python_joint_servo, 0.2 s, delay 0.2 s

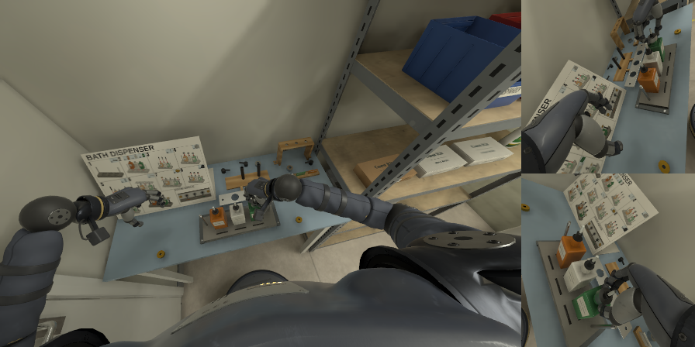R joints 23 38 -56 123 24 -68 29, 405 -67 144, -1 0 -100, 80 60 0, 23, tips 15 28 124, 25 67 126, 6 64 124, -10 40 58, -21 41 52. L joints -4 44 5 125 63 -79 -21, 411 274 216, 0 0 -100, -71 71 0, 62, tips 15 -8 125, 24 -85 125, 6 -85 125, -10 -40 66, -21 -39 60. Torso joints 899. Base. Camera 120 -17 739, 56 -13 -82, -23 -97 0
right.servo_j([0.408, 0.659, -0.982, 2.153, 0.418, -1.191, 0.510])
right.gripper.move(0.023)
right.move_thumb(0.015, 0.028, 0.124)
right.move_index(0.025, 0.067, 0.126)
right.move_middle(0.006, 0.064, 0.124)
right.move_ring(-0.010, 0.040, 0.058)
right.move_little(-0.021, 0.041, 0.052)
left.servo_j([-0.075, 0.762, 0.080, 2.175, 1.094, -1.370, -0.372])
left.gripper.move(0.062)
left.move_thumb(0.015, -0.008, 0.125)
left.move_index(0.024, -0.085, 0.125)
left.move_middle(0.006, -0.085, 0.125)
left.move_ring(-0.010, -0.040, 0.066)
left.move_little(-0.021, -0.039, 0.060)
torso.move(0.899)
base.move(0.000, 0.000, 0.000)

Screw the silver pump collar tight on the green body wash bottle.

right.servo_j([0.269, 0.436, -0.938, 2.168, -0.046, -1.580, 0.967])
right.gripper.move(0.008)
right.move_thumb(0.018, 0.043, 0.120)
right.move_index(0.023, 0.057, 0.123)
right.move_middle(0.006, 0.060, 0.123)
right.move_ring(-0.010, 0.041, 0.056)
right.move_little(-0.021, 0.042, 0.051)
left.servo_j([-0.072, 0.762, 0.076, 2.176, 1.091, -1.371, -0.369])
left.move_thumb(0.015, -0.009, 0.125)
left.move_index(0.024, -0.086, 0.125)
